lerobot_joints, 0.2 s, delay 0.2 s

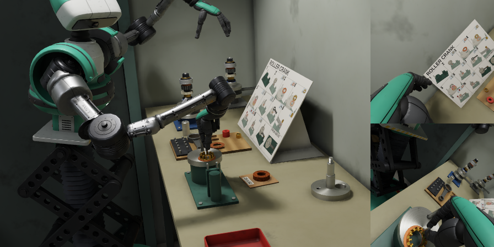R joints 58 46 -40 88 102 -102 -80, 468 -208 128, -2 2 -100, -44 90 3, 0, tips 15 38 124, 16 54 126, 6 45 63, -10 43 56, -22 42 51. L joints 105 71 -60 112 82 -94 38, 480 294 384, 0 -1 -100, -100 1 0, 96, tips 15 12 123, 21 -106 124, 4 -106 125, -13 -107 122, -28 -104 102. Torso joints 228. Base. Camera 581 -1564 660, -12 94 -32, 99 10 -8
{"right_j1.pos": 58.4, "right_j2.pos": 46.1, "right_j3.pos": -40.2, "right_j4.pos": 88.2, "right_j5.pos": 101.6, "right_j6.pos": -102.3, "right_j7.pos": -79.6, "right_grip.pos": 0, "right_thumb_x.pos": 15.0, "right_thumb_y.pos": 37.6, "right_thumb_z.pos": 124.3, "right_index_x.pos": 16.1, "right_index_y.pos": 54.5, "right_index_z.pos": 126.3, "right_middle_x.pos": 6.3, "right_middle_y.pos": 45.0, "right_middle_z.pos": 63.2, "right_ring_x.pos": -10.5, "right_ring_y.pos": 42.6, "right_ring_z.pos": 55.8, "right_little_x.pos": -22.0, "right_little_y.pos": 41.6, "right_little_z.pos": 51.1, "left_j1.pos": 105.0, "left_j2.pos": 71.1, "left_j3.pos": -59.7, "left_j4.pos": 111.7, "left_j5.pos": 82.2, "left_j6.pos": -94.1, "left_j7.pos": 37.6, "left_grip.pos": 100, "left_thumb_x.pos": 15.1, "left_thumb_y.pos": 12.0, "left_thumb_z.pos": 123.1, "left_index_x.pos": 21.1, "left_index_y.pos": -105.7, "left_index_z.pos": 124.2, "left_middle_x.pos": 4.0, "left_middle_y.pos": -106.2, "left_middle_z.pos": 125.3, "left_ring_x.pos": -12.5, "left_ring_y.pos": -106.9, "left_ring_z.pos": 121.6, "left_little_x.pos": -28.1, "left_little_y.pos": -104.4, "left_little_z.pos": 102.2, "t1.pos": 227.8, "forward.pos": 0.0, "left.pos": 0.0, "turn_left.pos": 0.0}

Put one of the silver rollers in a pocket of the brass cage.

{"right_j1.pos": 58.1, "right_j2.pos": 46.4, "right_j3.pos": -40.1, "right_j4.pos": 88.3, "right_j5.pos": 101.7, "right_j6.pos": -102.3, "right_j7.pos": -79.8, "right_grip.pos": 0, "right_thumb_x.pos": 16.7, "right_thumb_y.pos": 47.9, "right_thumb_z.pos": 120.8, "right_index_x.pos": 17.2, "right_index_y.pos": 44.8, "right_index_z.pos": 123.1, "right_middle_x.pos": 6.3, "right_middle_y.pos": 44.4, "right_middle_z.pos": 63.3, "right_ring_x.pos": -10.7, "right_ring_y.pos": 42.8, "right_ring_z.pos": 55.5, "right_little_x.pos": -21.3, "right_little_y.pos": 41.0, "right_little_z.pos": 51.2, "left_j1.pos": 105.0, "left_j2.pos": 71.1, "left_j3.pos": -59.7, "left_j4.pos": 111.7, "left_j5.pos": 82.2, "left_j6.pos": -94.1, "left_j7.pos": 37.6, "left_grip.pos": 100, "left_thumb_x.pos": 15.1, "left_thumb_y.pos": 12.0, "left_thumb_z.pos": 123.1, "left_index_x.pos": 21.1, "left_index_y.pos": -105.7, "left_index_z.pos": 124.2, "left_middle_x.pos": 4.0, "left_middle_y.pos": -106.2, "left_middle_z.pos": 125.3, "left_ring_x.pos": -12.5, "left_ring_y.pos": -106.9, "left_ring_z.pos": 121.6, "left_little_x.pos": -28.1, "left_little_y.pos": -104.4, "left_little_z.pos": 102.2, "t1.pos": 227.8, "forward.pos": 0.0, "left.pos": 0.0, "turn_left.pos": 0.0}
